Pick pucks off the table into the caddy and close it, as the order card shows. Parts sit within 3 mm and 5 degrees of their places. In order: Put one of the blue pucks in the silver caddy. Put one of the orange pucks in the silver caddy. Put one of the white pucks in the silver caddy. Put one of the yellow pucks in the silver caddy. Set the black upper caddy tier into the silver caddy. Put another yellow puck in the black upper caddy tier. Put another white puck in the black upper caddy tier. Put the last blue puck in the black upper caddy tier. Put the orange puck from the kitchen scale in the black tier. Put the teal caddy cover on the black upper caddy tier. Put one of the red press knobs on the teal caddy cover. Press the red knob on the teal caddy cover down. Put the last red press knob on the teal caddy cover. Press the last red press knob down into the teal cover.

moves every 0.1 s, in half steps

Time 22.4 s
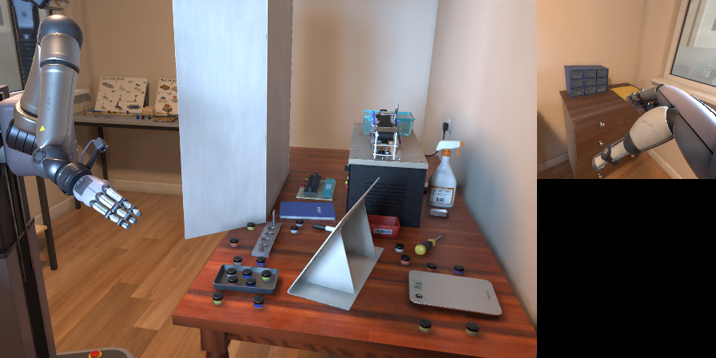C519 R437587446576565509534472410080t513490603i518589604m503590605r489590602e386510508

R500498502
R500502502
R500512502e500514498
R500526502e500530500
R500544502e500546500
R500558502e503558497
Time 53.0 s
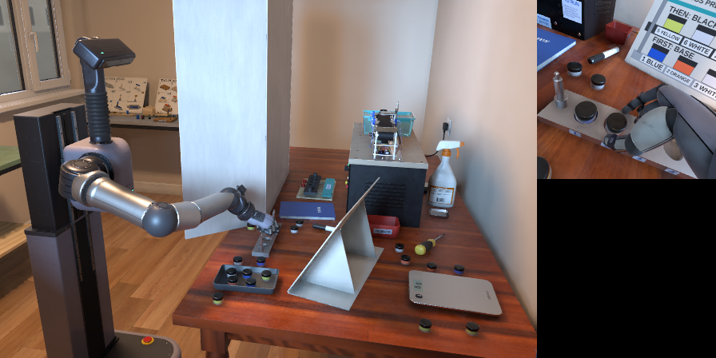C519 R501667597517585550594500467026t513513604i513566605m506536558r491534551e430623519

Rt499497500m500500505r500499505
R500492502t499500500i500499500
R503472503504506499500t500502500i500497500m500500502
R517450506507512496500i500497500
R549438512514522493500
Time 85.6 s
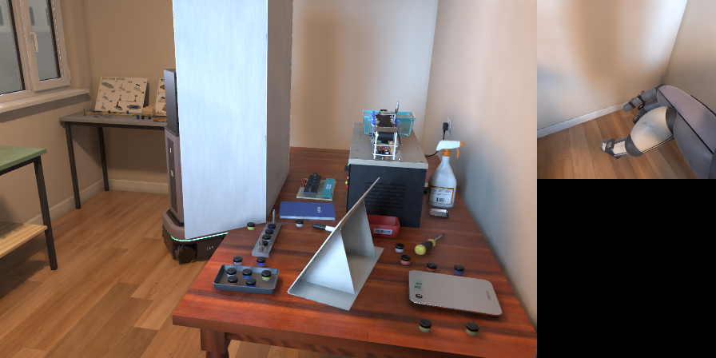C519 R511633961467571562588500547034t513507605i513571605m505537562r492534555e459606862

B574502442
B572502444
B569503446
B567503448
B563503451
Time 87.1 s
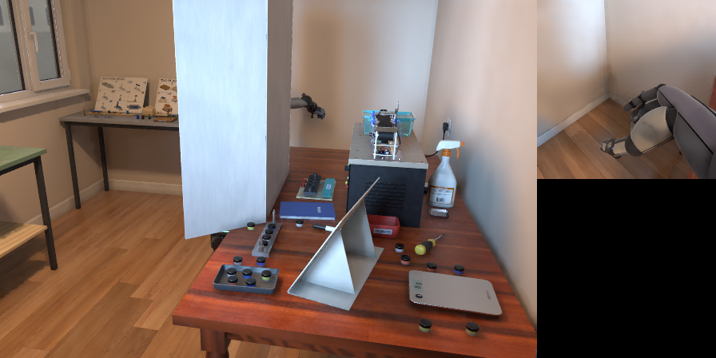C519 R575633937494571570600500509034t513507605i513571605m505537562r492534555e490606866

B501502493
B501505484
B502508473
B503511463
B505515453
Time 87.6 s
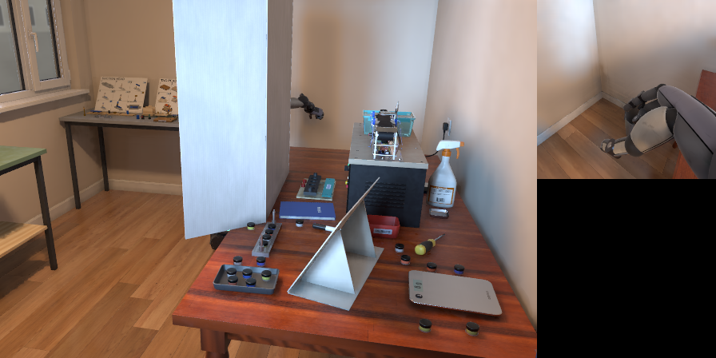C519 R572633931500571570600500500034t513507605i513571605m505537562r492534555e483606867

B506518444
B507520436
B507521429
B508522424
B508524420
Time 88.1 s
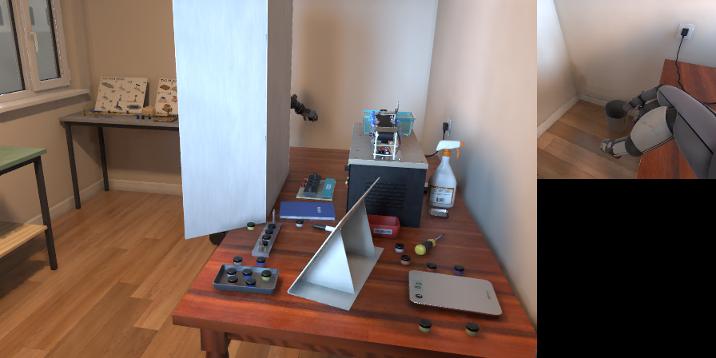C519 R561633915518571568597500475034t513507605i513571605m505537562r492534555e460606874

B509525418
B509525417
B509525418
B508524420
B508523424
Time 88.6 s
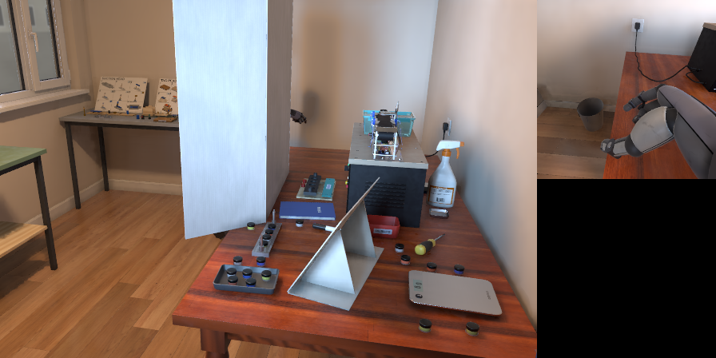C519 R544633900537571560585500448034t513507605i513571605m505537562r492534555e436606891

B508521430
B507519436
B506517444
B504515452
B503512462
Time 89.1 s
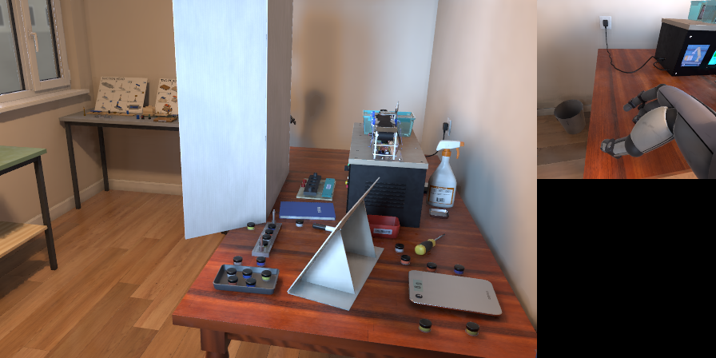C519 R530633892549571551572500431034t513507605i513571605m505537562r492534555e421606907

B502508473
B502504484
hold
hold
hold
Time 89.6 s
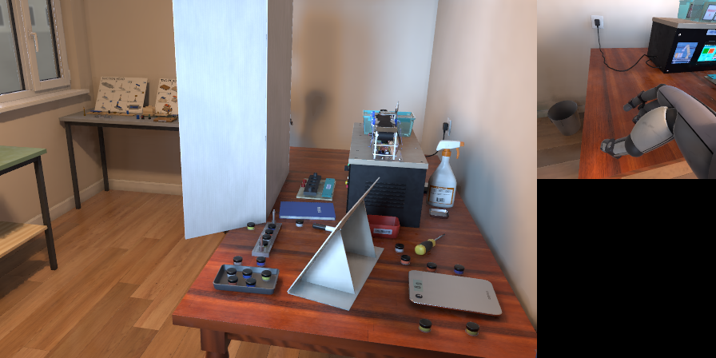C519 R527633891551571549570500428034t513507605i513571605m505537562r492534555e418606912

hold
R483502492500516500500t500495500i500505500
R466506481500532500500
R451510471500544502500i500504500
R446510470500550502500
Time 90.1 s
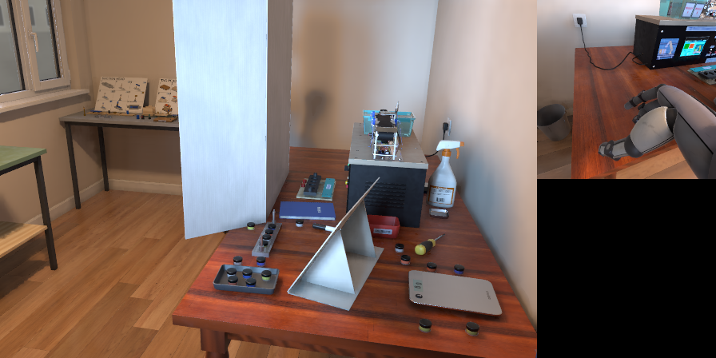C519 R522634888557571541558500418041t513503605i513576605m505537562r492534555e414605915

R444512470500552502500
R444512468500552500500
R444514468500552500500
R444514468500552500500
R444514468500554502500
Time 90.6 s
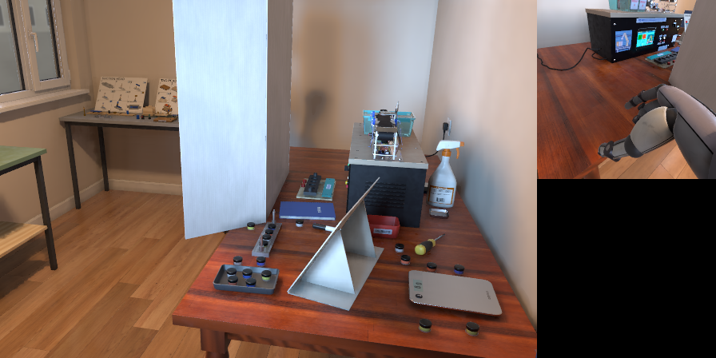C519 R511637881567572519527501404041t513502605i513576605m505537562r492534555e407603924

R446514468500554502500
R446512468500554502500
R446512468500554500500
R446512468500552500500
R446514468500552500500
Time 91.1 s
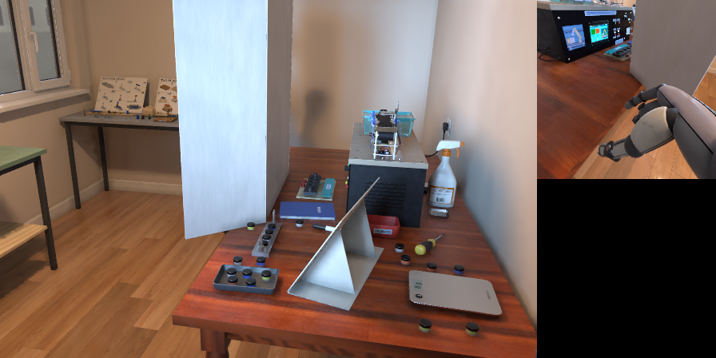C519 R501639873569572495491501400041t513502605i513576605m505537562r492534555e404603929

R448514469500552502500
R449514467500554502500
R449514467500554502500
R449514467500554502500
R449514467500554502500
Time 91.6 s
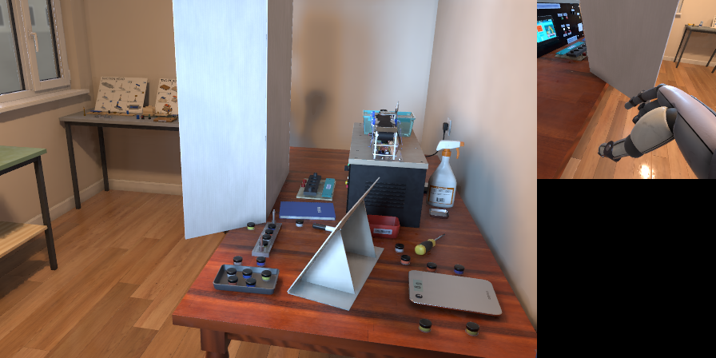C519 R490642866562573471457501410041t513502605i513576605m505537562r492534555e403604929

R449514467500554502500
R449514467500554502500
R452512470500550502500
R466510477500536502500
hold
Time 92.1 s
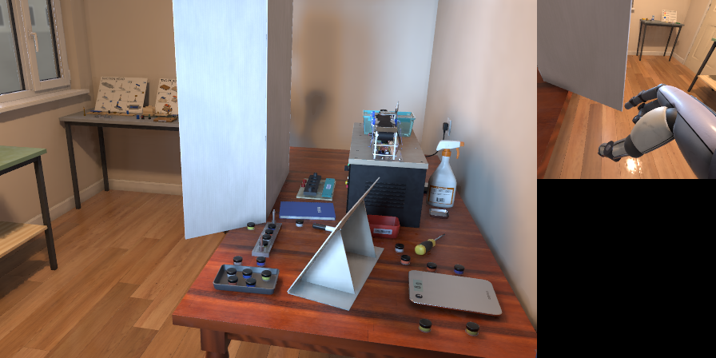C519 R481645860550573453431500427041t513502605i513576605m505537562r492534555e406605925

R493502496
R498500500500504500500
hold
hold
hold
B504504498
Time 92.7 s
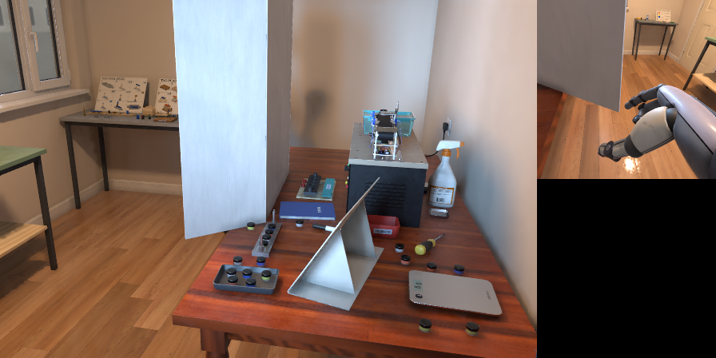C519 R480645859549573452429500429041t513502605i513576605m505537562r492534555e406605925

B510510494
B518518489
B525525486
B532532482
B538537479
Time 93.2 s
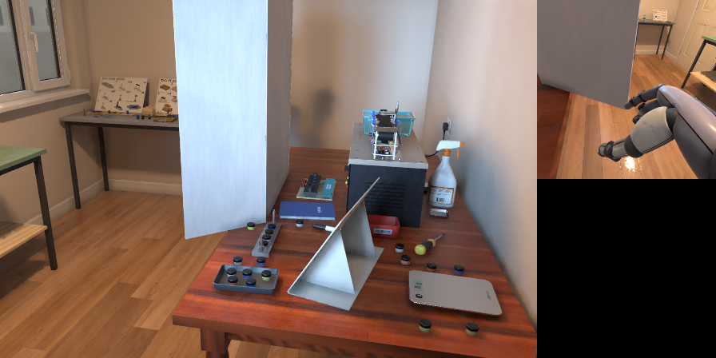C519 R488645859547573450427500432041t513502605i513576605m505537562r492534555e418605927

B543541476
B546545474
B548547473
B550549472
B551549472
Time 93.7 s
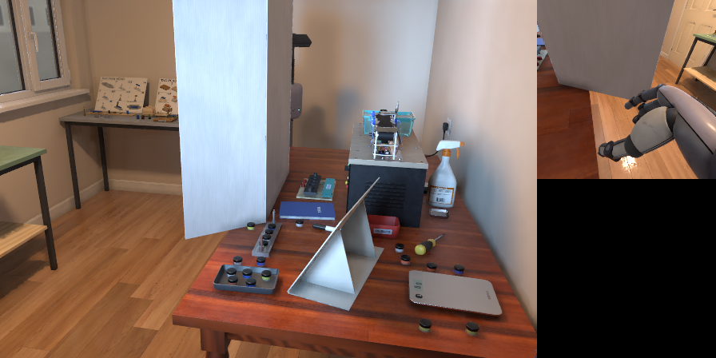C519 R508645856542573446421500439041t513502605i513576605m505537562r492534555e444605931

B550548472
B547546473
B544543475
B540538478
B534533481
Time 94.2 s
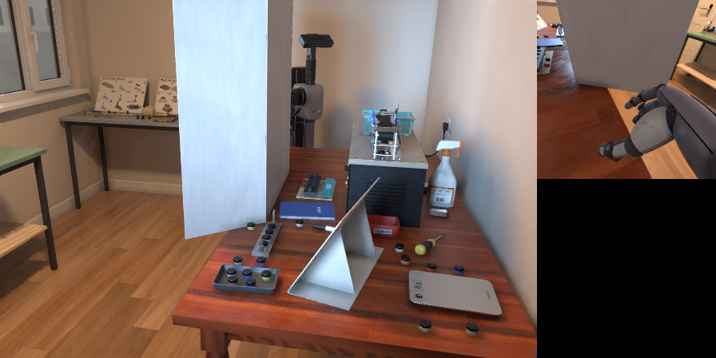C519 R528645851536573442415500447041t513502605i513576605m505537562r492534555e471605932

B527527484
B521521488
B514513492
B507506496
B506501499
